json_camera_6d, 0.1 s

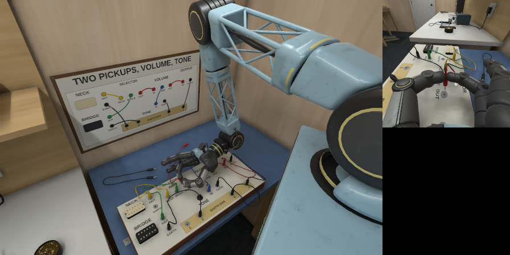R -43 207 791, -77 59 -25, -58 -48 65, 1, tips 0 -14 157, 30 94 176, 0 10 160, -30 94 176. Base. Camera 724, 2 -81 -59
{"arm": {"position": [-0.043, 0.207, 0.791], "rotation": [-0.260, -0.650, -0.714, -0.584, -0.483, 0.652], "gripper": 0.001, "thumb": [0.000, -0.014, 0.157], "index": [0.030, 0.094, 0.176], "middle": [0.000, 0.010, 0.160], "ring": [-0.030, 0.094, 0.176]}, "base": [0.000, 0.000, 0.000]}

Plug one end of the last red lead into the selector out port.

{"arm": {"position": [-0.043, 0.207, 0.791], "rotation": [-0.263, -0.646, -0.716, -0.584, -0.484, 0.652], "gripper": 0.000, "thumb": [0.000, -0.005, 0.151], "index": [0.030, 0.089, 0.178], "middle": [0.000, -0.007, 0.148], "ring": [-0.030, 0.089, 0.178]}, "base": [0.000, 0.000, 0.000]}
